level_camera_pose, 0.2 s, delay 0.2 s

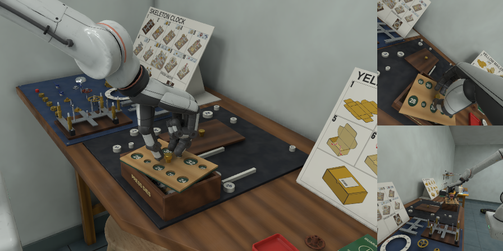R -43 445 765, 4 100 0, 79 -3 61, 22, tips 21 45 177, 34 89 178, 9 88 178, -14 58 91, -31 56 81. Base. Camera 555, 0 45 89, 100 -1 0
R489611441504600500579497561022t500500500i500500500m500500500r500500500l500500500 B500500500

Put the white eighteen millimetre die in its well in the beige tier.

R495605459503600500580498560022i500499500r500499503l501499503
